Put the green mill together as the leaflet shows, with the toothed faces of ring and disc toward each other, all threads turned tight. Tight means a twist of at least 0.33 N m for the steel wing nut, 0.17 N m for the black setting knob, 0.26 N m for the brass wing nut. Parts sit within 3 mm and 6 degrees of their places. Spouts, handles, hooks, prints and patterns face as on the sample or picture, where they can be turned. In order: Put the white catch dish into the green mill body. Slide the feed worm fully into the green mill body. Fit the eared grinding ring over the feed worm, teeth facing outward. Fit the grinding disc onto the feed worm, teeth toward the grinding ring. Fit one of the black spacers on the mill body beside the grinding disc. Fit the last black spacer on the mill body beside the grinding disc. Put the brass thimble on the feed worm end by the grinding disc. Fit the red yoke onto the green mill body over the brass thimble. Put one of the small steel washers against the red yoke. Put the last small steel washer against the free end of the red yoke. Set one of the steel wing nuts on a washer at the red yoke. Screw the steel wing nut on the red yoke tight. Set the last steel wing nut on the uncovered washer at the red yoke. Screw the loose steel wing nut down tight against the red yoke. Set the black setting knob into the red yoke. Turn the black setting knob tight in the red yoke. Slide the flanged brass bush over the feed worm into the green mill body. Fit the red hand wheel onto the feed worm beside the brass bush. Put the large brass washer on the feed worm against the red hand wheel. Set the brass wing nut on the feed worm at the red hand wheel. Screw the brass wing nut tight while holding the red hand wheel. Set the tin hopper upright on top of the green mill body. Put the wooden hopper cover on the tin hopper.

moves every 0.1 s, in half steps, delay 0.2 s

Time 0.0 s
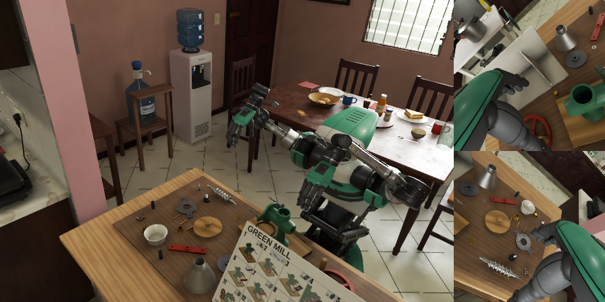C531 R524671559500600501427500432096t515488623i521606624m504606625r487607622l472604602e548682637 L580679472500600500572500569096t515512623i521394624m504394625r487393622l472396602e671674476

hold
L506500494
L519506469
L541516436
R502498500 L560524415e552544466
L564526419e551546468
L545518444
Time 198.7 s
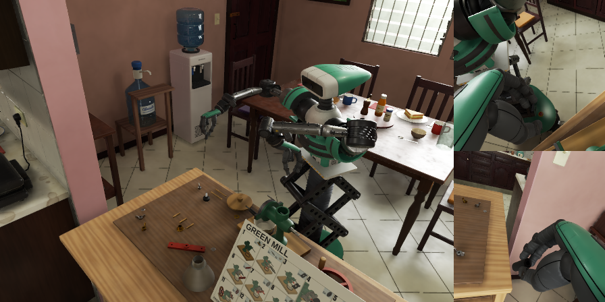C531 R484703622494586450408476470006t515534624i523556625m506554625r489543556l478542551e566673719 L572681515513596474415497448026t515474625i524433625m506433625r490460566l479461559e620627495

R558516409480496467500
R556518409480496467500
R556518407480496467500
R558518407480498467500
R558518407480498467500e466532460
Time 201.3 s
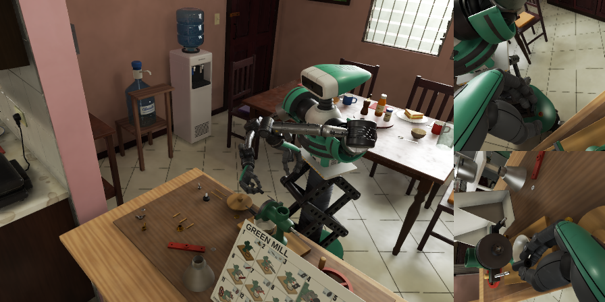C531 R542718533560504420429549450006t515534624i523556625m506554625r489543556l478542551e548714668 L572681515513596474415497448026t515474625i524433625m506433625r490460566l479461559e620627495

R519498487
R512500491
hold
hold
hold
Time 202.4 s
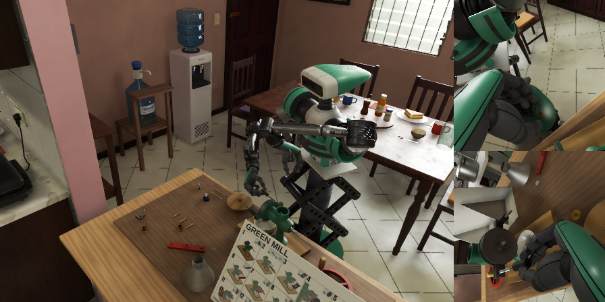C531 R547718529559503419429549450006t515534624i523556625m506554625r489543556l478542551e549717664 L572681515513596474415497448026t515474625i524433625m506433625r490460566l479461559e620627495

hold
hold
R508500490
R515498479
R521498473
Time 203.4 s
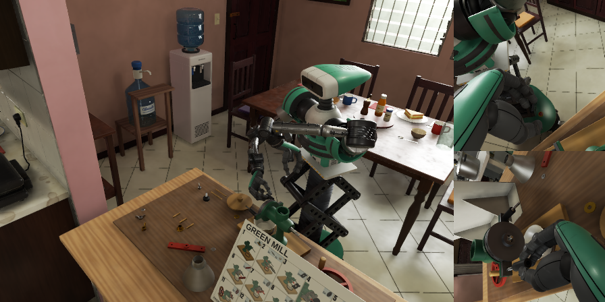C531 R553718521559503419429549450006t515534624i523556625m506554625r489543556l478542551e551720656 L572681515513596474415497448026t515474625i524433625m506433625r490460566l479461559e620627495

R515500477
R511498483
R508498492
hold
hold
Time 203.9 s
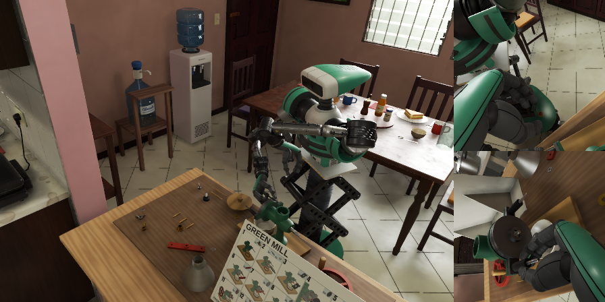C531 R556718516559503419429549450006t515534624i523556625m506554625r489543556l478542551e553721651 L572681515513596474415497448026t515474625i524433625m506433625r490460566l479461559e620627495

R502500500
R502500498
hold
hold
hold
hold
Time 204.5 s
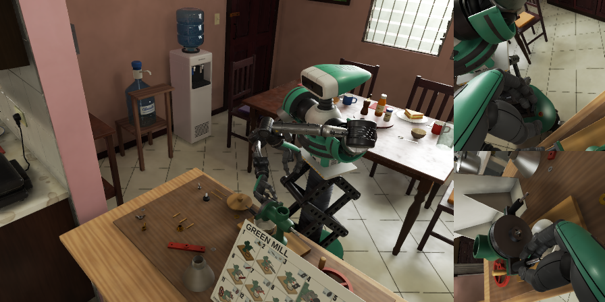C531 R557718515559503419429549450006t515534624i523556625m506554625r489543556l478542551e553721651 L572681515513596474415497448026t515474625i524433625m506433625r490460566l479461559e620627495

Rt500507498i500498499m500495497
Rt500501500i500499500m500499500
Rt500499500i500501500m500501500
Rt500499500i500502500m500502500
Rt500498500i500503500m500502500
Rt500497500i500503500m500503500
Rt500492500i500509500m500512500r500498504l501498502
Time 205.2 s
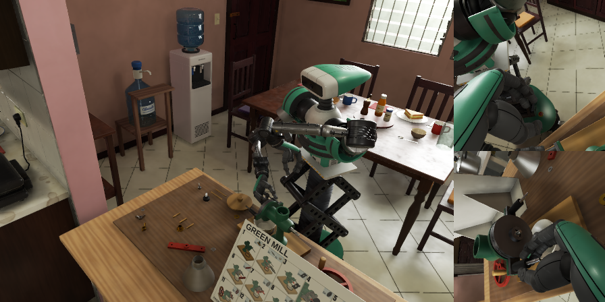C531 R557718515559503419429549450012t515531625i523559625m506556625r489543556l478542551e553721651 L572681515513596474415497448026t515474625i524433625m506433625r490460566l479461559e620627495

Rt500494500l500499502
Rt500498500m500508500r500498507l501498505
Rr500500504l500499503
Rr500500503l501498504
Rr500500502l501499503
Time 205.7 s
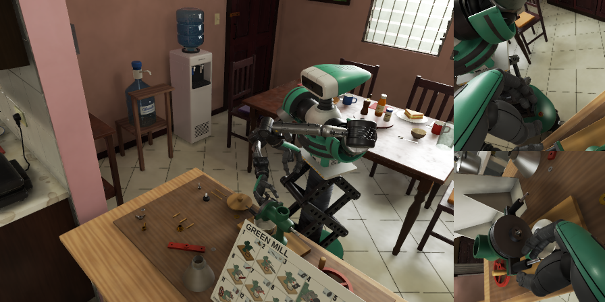C531 R557718515559503419429549450027t515526625i523567625m506568625r490541562l478540555e553721651 L572681515513596474415497448026t515474625i524433625m506433625r490460566l479461559e620627495

Rr500500502
Rr500500502l500500502
Rr500500502
hold
Rr500499501
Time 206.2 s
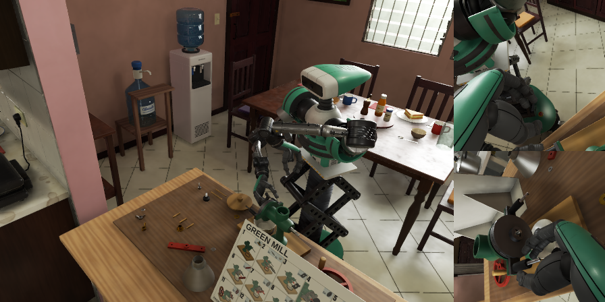C531 R557718515559503419429549450027t515526625i523567625m506568625r490541565l478538559e553721651 L572681515513596474415497448026t515474625i524433625m506433625r490460566l479461559e620627495

hold
hold
hold
hold
hold
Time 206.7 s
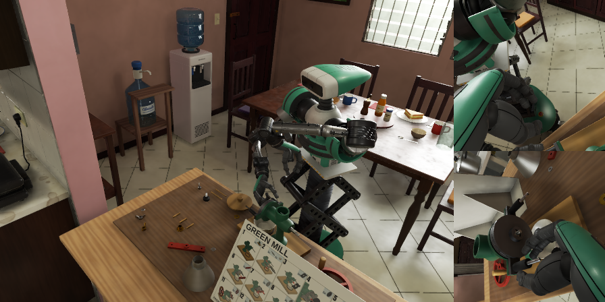C531 R557718515559503419429549450027t515526625i523567625m506568625r490540566l478539559e553721651 L572681515513596474415497448026t515474625i524433625m506433625r490460566l479461559e620627495

hold
hold
hold
R491498514 L500500496500494502500t500502500i500497500m500497500
R481498529 L498500490500486502500e505514488
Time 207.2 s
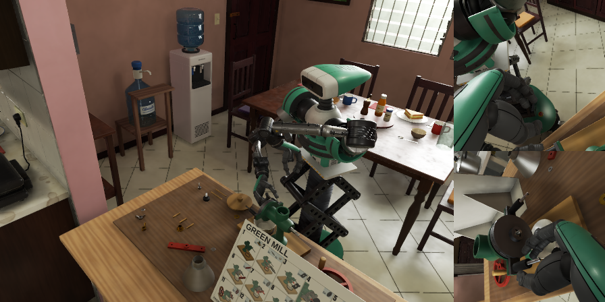C531 R557718516559503419429549450027t515526625i523567625m506568625r490540566l478539559e553721651 L572681515513596474415497447026t515474625i524433625m506433625r490460566l479461559e620627495

R472498541 L495498482500476504500e509524480
R468500546 L493500476500468506500e513530477
R470500543 L493500470500464506500e517530477
R476500535 L490500466500462506500e519528479
R485498519 L490498462500462508500e519524481
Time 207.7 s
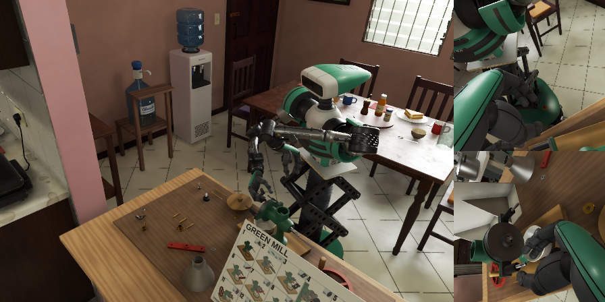C531 R549718526559503419428549450027t515526625i523567625m506568625r490540566l478539559e550718660 L570681509515596478431494428031t515476625i524430625m506430625r490460566l479461559e623633491

R496500506 L490500460500462508500e517528481
L490500456500462506500
L488498451500464506500
R500500500 L483498445500464506500
L483500441500464508500e508520490
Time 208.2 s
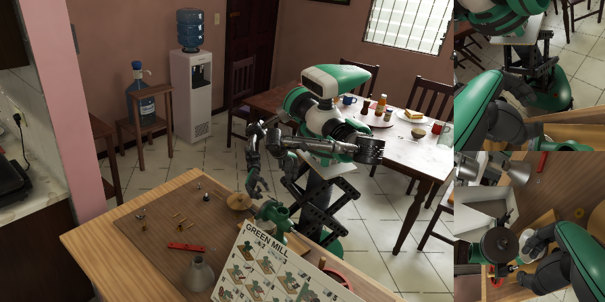C531 R548718527559503419429549450027t515526625i523567625m506568625r490540566l478539559e549717663 L568681499516597483457492410031t515476625i524430625m506430625r490460566l479461559e627639487

L483500437500462508500e506522490
L483500435500462508500
L483498435500462506500
L483498435498464506500
L481498435498464508500
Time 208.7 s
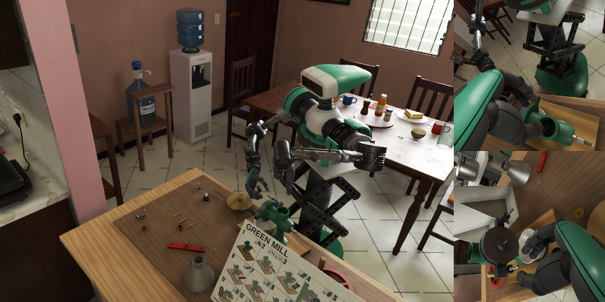C531 R548718527559503419429549450027t515526625i523567625m506568625r490540566l478539559e549717663 L563681481515598490494491401031t515476625i524430625m506430625r490460566l479461559e628643485

L481498437498464508500
L483500437500462506500
L483500435500462506500
L483502437500464508500
L483506439498464508500
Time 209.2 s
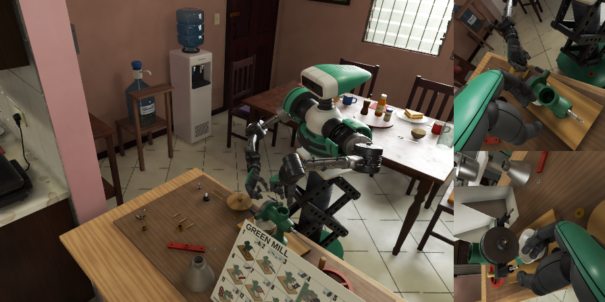C531 R548718527559503419429549450027t515526625i523567625m506568625r490540566l478539559e549717663 L559681466512599495524492403031t515476625i524430625m506430625r490460566l479461559e625645485

L483516441498462506500e486522499
L483530443500462506500
L486552449500464506500
L488572457498464508500
L492592466498468506500
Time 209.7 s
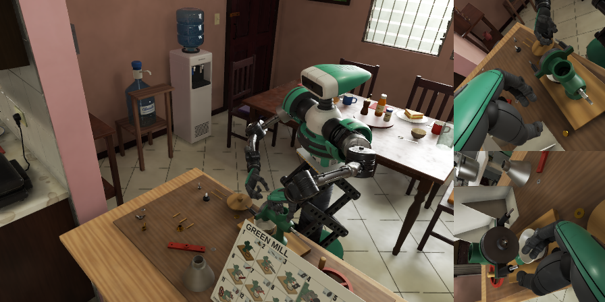C531 R548718527559503419429549450027t515526625i523567625m506568625r490540566l478539559e549717663 L554690450507600498558494419031t515476625i524430625m506430625r490460566l479461559e621650484

L495604476500470506500
L495610482500472506500
L495610482500474506500
L495606484500474506500
L495602484500476506500
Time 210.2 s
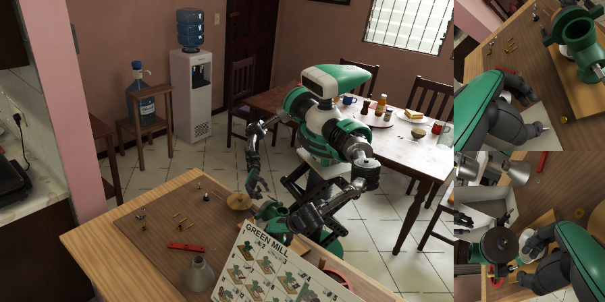C531 R548718527559503419429549450027t515526625i523567625m506568625r490540566l478539559e549717663 L553714444504600500576497435031t515476625i524430625m506430625r490460566l479461559e628661480

L495584488500480506500
L498562490500484504500
L498532496
hold
hold
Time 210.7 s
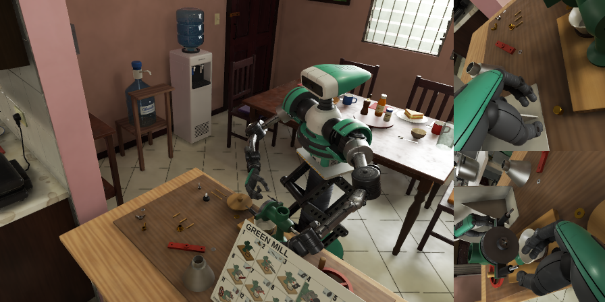C531 R548718527559503419429549450027t515526625i523567625m506568625r490540566l478539559e549717663 L552733441501600501585500448031t515476625i524430625m506430625r490460566l479461559e630668480

hold
hold
hold
L504514510
L507532520
L509552526
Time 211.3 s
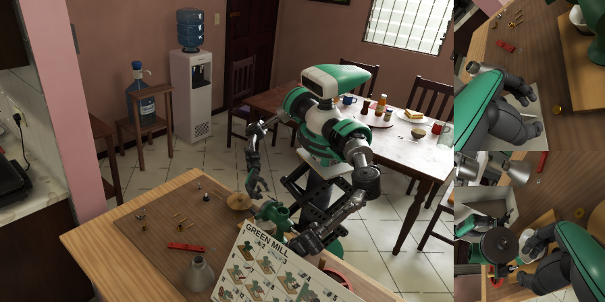C531 R548718527559503419429549450027t515526625i523567625m506568625r490540566l478539559e549717663 L552735442500600500585500448031t515476625i524430625m506430625r490460566l479461559e631668480

L509562526498498500500
L507558518
L504542508
L500522502
hold
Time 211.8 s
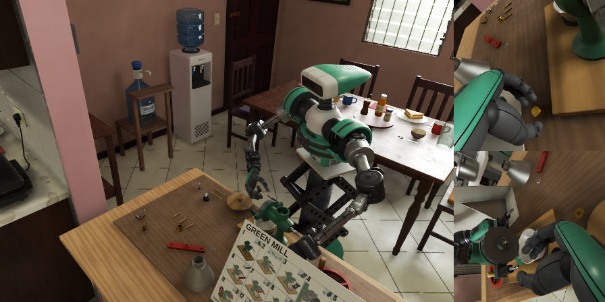C531 R548718527559503419429549450027t515526625i523567625m506568625r490540566l478538559e549717663 L554748446500600499586499448031t515476625i524430625m506430625r490460566l479461559e634672479

hold
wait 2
Lt500495500i500503500m500503500
Lt500493500i500505500m500505500
Li500505500m500505500
Lt500495500i500505500m500505500
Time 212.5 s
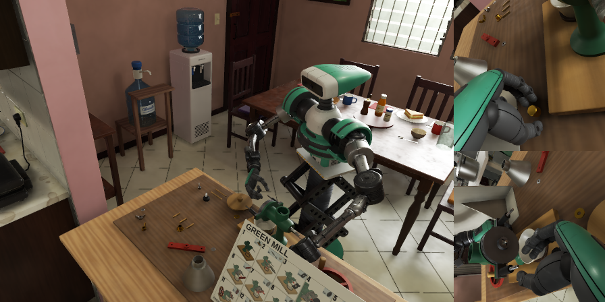C531 R548718527559503419429549450027t515526625i523567625m506568625r490540566l478539559e549717663 L554749446500600499586499448023t515471625i524433625m506433625r490460566l479461559e634672479

Lt500495500i500505500m500505500
Lt500495500i500505500m500505500
Lt500495500i500506500m500505500
Lt500499500i500502500m500505500
Lt501495498i499502499m500502499
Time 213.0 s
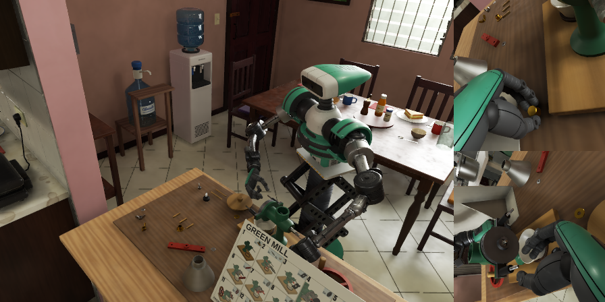C531 R548718527559503419429549450027t515526625i523567625m506568625r490540566l478539559e549717663 L554749446500600499586499448012t515466625i524440626m506440626r490460566l479461559e634672479

Lt501489496i499504498m500503498r500500498l500500498
Lt502483495i499506498m500505497r500500497
Lt501485495i499507498m500506497r500500497l501500497
Li498508497r500500497
Lm500507497r500500497l501499498
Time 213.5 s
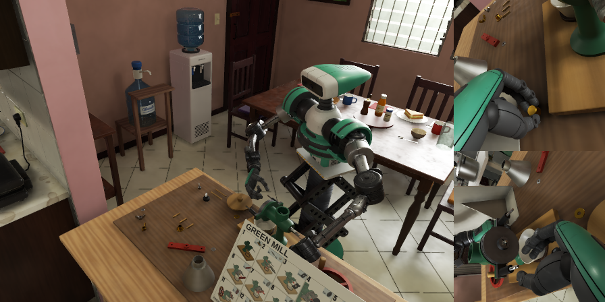C531 R548718527559503419429549450027t515526625i523567625m506568625r490540566l478539559e549717663 L554749446500600499586499448009t515464624i524439626m506440625r490460563l479461557e634672479

Lr500500497l500500498
Lr500500497l500500498
hold
Lr500499497l500499498
hold
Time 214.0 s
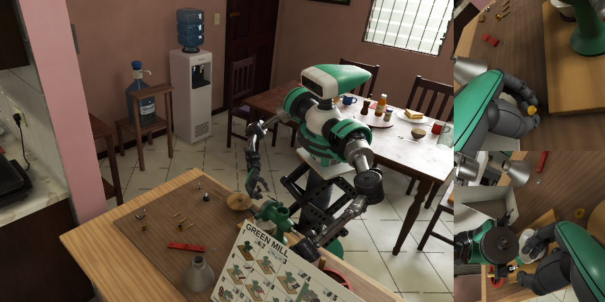C531 R548718527559503419429549450027t515526625i523567625m506568625r490540566l478539559e549717663 L554749446500600499586499448009t515464624i524440625m506440625r490460559l479460554e634672479

hold
L500492500i499508498r500499499l500499499
L500482500e504488500
L500476500e506486500
L500476502t501488497i499507498m500505498r499499499l500499499e508490500
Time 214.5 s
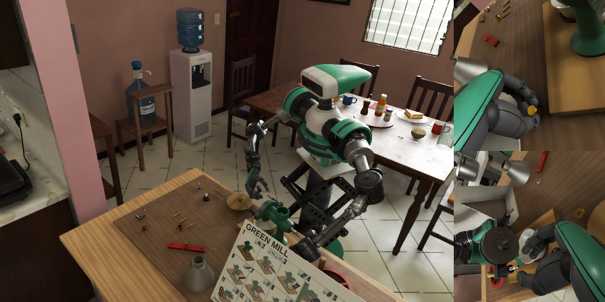C531 R548718527559503419429549450027t515526625i523567625m506568625r490540566l478539559e549717663 L554747446500600499586499448009t515464624i524440626m506440625r490458557l478459552e634671479

L500472502t501491497i499506498e508490500
L500466500t501490497r499499499
L500460500
L502462500m499504498r500499500
L502474500
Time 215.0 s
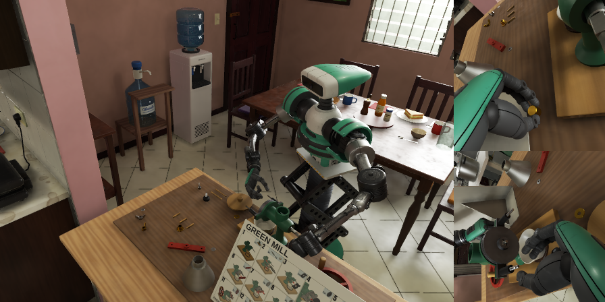C531 R548718527559503419429549450027t515526625i523567625m506568625r490540566l478539559e550717663 L554739446500600499586499448010t515465624i524440625m507440625r489457556l478458551e636669479

hold
hold
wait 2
Lt502489496m500505498
L498498502t502488496
hold
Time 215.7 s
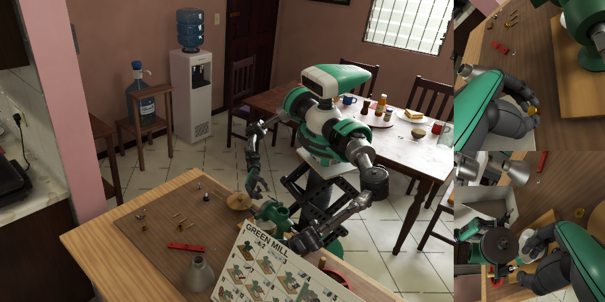C531 R548718527559503419429549450027t515526625i523567625m506568625r490540566l478539559e550717663 L554736446500600499586499448009t515465624i524440626m506440625r490457556l478458551e637668479

Li498507498
hold
hold
R489498523500506500500 L502478504496500500500t502487496
R476496545500514500500 L504452510492498498500
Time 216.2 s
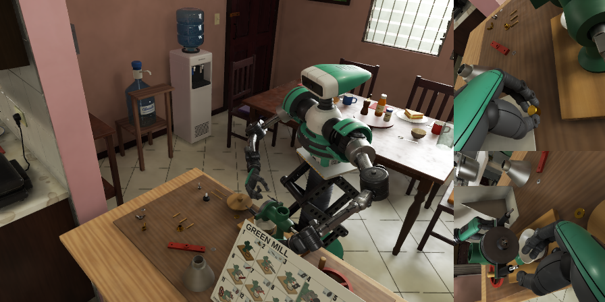C531 R548718527559503419429549450027t515526625i523567625m506568625r490540566l478539559e550717663 L553736447500600499586499448009t515465624i524440626m506440625r490457556l478458551e637668479

R463494570500520500500 L505422516486496497500i499508497m500506498
R456490584500524500500 L505402520482494495500
R452490592500528500500 L507390522478494495500t502486495i498508497m500506497
R450490592500528500500e532496581 L507388522478494493500
R450490590500528500500e532490577 L507390522478494493500e518480503
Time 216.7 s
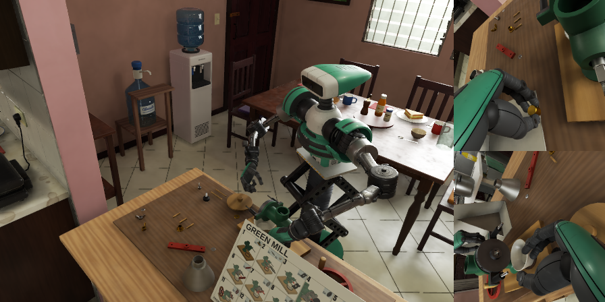C531 R539717542546504411422549462027t515526625i523567625m506568625r490540566l478539559e556718679 L554719449503599488587492451009t515465624i524440625m506441625r490457556l478458551e646664479

R450490590500528500500e535486572 L507394526476492493500
R450490590500528500500e541484568 L510406540472492493500
R450490592498528500500e541480566 L517426555468490492500
R450490590498528500500e539476562 L519454565463490490500
R450492590500530500500e539474558 L521476571463490490500
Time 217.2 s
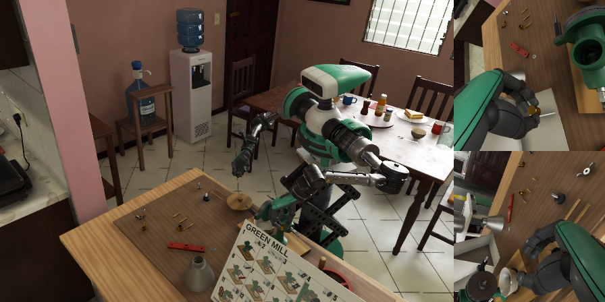C531 R523714568519504402414549485027t515526625i523567625m506568625r490540566l478539559e565714698 L557691458511593464589475462009t515464624i524440625m506441625r490457556l478458551e651660480

R448490589500530500500 L522492575463490490500
R450492588500528500500 L524502577463488490500
R450490588500528500500 L524504577465488490500
R450490590500528500500 L524504577465490490500
R448490589498530500500 L522504577464490492500
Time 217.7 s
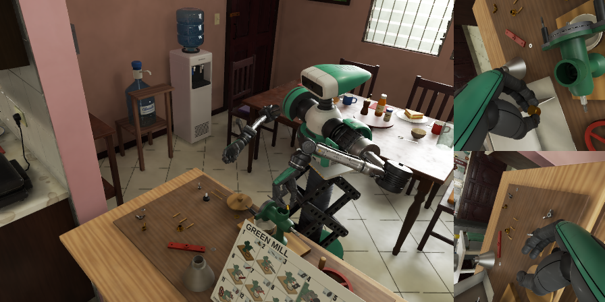C531 R511712589497504400413549505027t515526625i523567625m506568625r490540566l478539559e574707712 L563688474522576439589459480009t515464624i524440625m506441625r490457556l478458551e651659480

R448492589498530500500e545498520 L522506577464490492500
R448492589500530500500e545506514 L522506577465490490500
R448492589500530500500 L524504575465488490500
R448492589500528500500e538518500 L519504567463488490500e413442522
R450492584500528500500e536526494 L517506561463490490500e410428536
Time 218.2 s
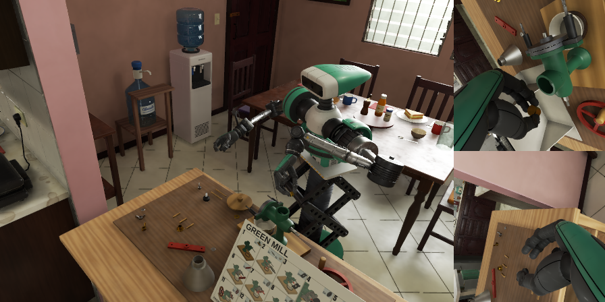C531 R497710613471504404417549527027t515526625i523567625m506568625r490540566l478539559e585704718 L569688494533552421586449503009t515464624i524440625m506441625r490457556l478458551e637651481

R459492572500524500500 L514506551463490490500e413408556
R469494556500518500500 L512504543466488492500e415400576
R482498533500510500500 L512504535466488492500e420406588
L509504532468490492500e424424594
L507504524474492493500t501487496i499509497m500505498e442448579
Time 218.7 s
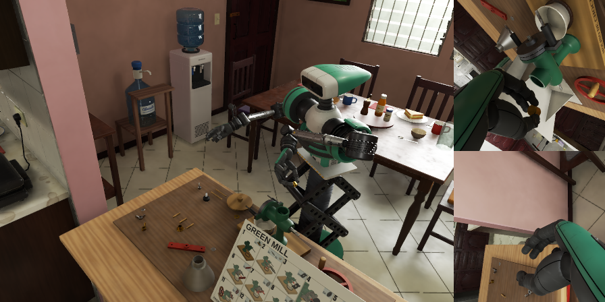C531 R485708632453504412424550543027t515526625i523567625m506568625r490540566l478539559e590707717 L574688508545518413580448531009t515464624i524440625m506441625r490457556l478458551e615628497

L505502516482494495500e459472558
L502502508490496498500e479486531
hold
hold
L500498500
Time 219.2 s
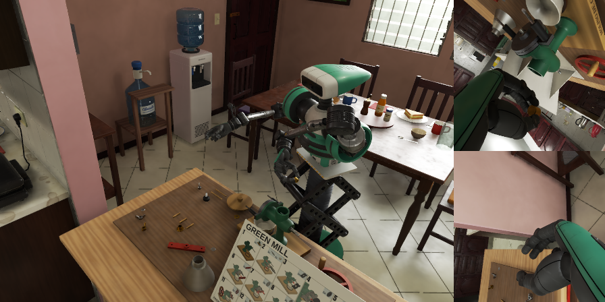C531 R485708632452504412425549543027t515526625i523567625m506568625r490540566l478539559e590707717 L575688512550503413576451542009t514464624i524440625m506441625r490457556l478458551e605621510

hold
B505496502
B513491506
B522484510
B529478514
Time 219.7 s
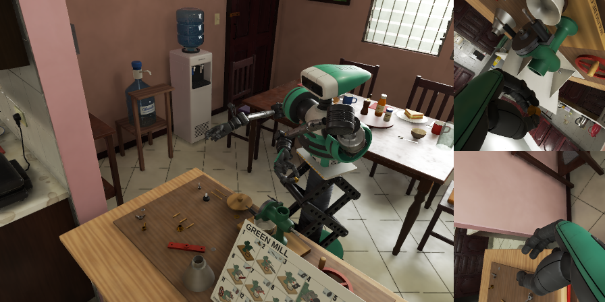C531 R483707631453504412424549543027t515526625i523567625m506568625r490540566l478539559e587707718 L574688512550503414576451542009t514464624i524440625m506441625r490457556l478458551e603621510

B535473517
B539471518
B540471518
B538472518
Lt503486496 B534475517
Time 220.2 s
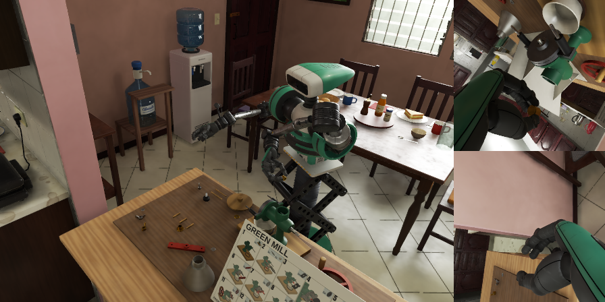C531 R462708629457504410422550539027t515526625i523567625m506568625r490540566l478539559e559707721 L559688515555503416574451546009t514464624i524440625m506441625r490457556l478458551e588621515

B528480514
B520485510
B511491505
hold
hold
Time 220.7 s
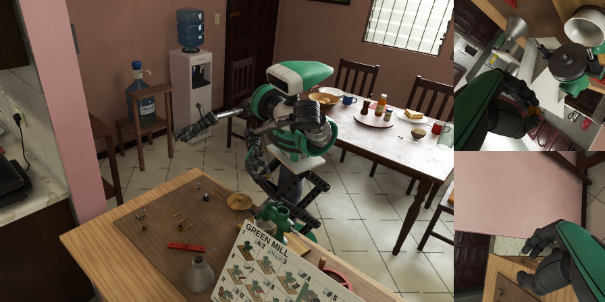C531 R442709626462504407420550535027t515526625i523567625m506568625r490540566l478539559e539707722 L545689517559503419571450550009t515464624i524440625m506441625r490457556l478458551e576621517

hold
hold
hold
hold
hold
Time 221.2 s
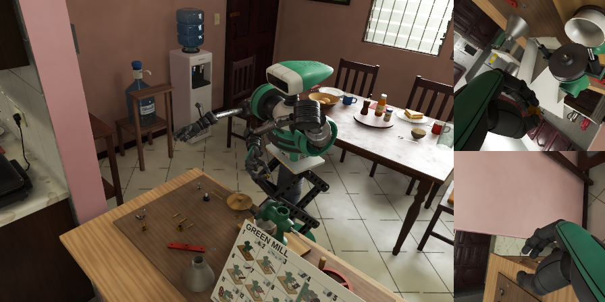C531 R443708626462504408420549535027t515526625i523567625m506568625r490540566l478539559e539707722 L546688517559503419571451550009t515464624i524440625m506441625r490457556l478458551e576621517

hold
L498518498e487498513
L492542496e469498523
L486568493e451518520
L482586491e440540511
